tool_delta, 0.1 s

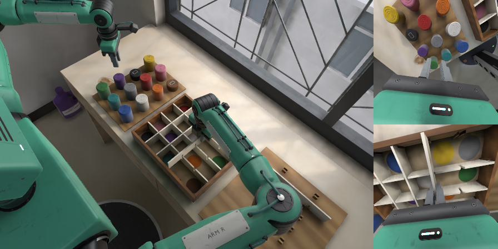R 77 864 483, 0 100 0, 68 0 -73, 5. L -260 707 735, 0 100 -1, -4 -1 -100, 25. Base. Camera 935, 2 85 53, 100 -2 0

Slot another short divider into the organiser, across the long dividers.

R501500522500500500495 L501500500 B500500500
